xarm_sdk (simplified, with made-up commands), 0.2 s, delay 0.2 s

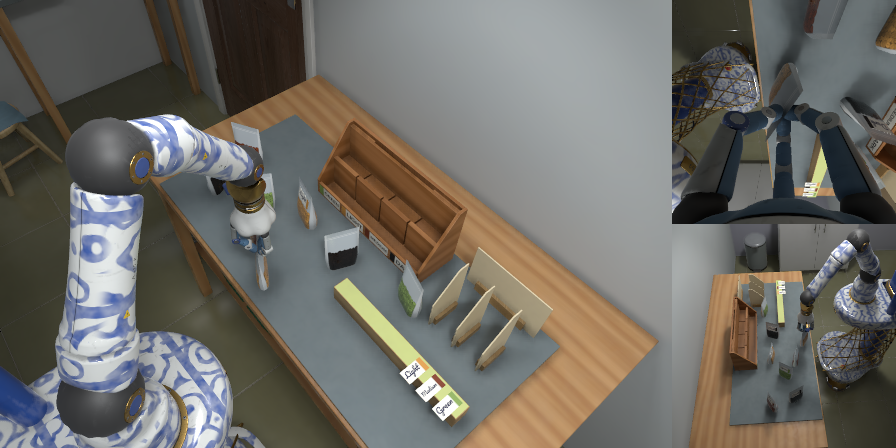R 443 185 163, 0 1 -100, 83 -56 -1, 0, tips 0 -9 146, 6 3 146, -7 3 145. Base. Camera 134 -408 1078, 41 45 -79, 74 -67 0
arm.set_servo_cartesian([442.7, 184.9, 162.9, -179.6, -0.1, 56.1])
arm.set_gripper_position(1)
arm.move_thumb(0.0, -9.4, 146.2)
arm.move_index(6.3, 3.5, 145.6)
arm.move_middle(-7.0, 3.5, 145.5)
base.move(0.0, 0.0, 0.0)

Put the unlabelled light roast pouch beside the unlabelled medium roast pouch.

arm.set_servo_cartesian([442.4, 182.0, 143.6, -180.7, 1.2, 56.1])
arm.set_gripper_position(0)
arm.move_thumb(0.0, 1.6, 140.2)
arm.move_index(-4.7, -2.5, 137.6)
arm.move_middle(5.0, -2.5, 137.5)
base.move(0.1, 0.0, 0.0)
